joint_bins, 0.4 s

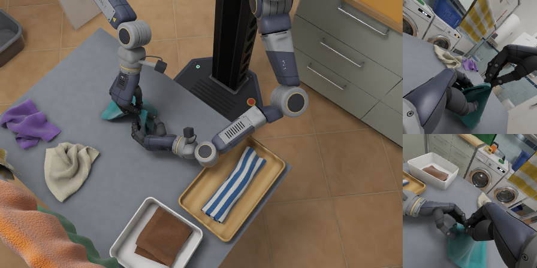R joints 10 109 -105 89 75 -61 88, 519 60 157, -6 17 -98, 100 3 -6, 0, tips 15 40 125, 22 51 126, 3 49 126, -13 47 122, -28 49 109. L joints 51 52 -83 67 139 -58 -13, 523 71 94, -37 -91 -17, -93 38 0, 32, tips 15 -22 124, 21 -69 125, 4 -68 126, -12 -68 122, -27 -76 110. Torso joints 542. Base. Camera 766 494 1099, -30 -23 -93, -61 79 0

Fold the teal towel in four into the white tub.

128 128 128 128 128 128 128 0 128 128 128 128 128 128 128 128 128 128 128 128 128 128 128 128 128 128 128 128 128 128 49 128 124 128 128 132 128 128 134 128 128 134 128 128 132 128 128 128 128 128
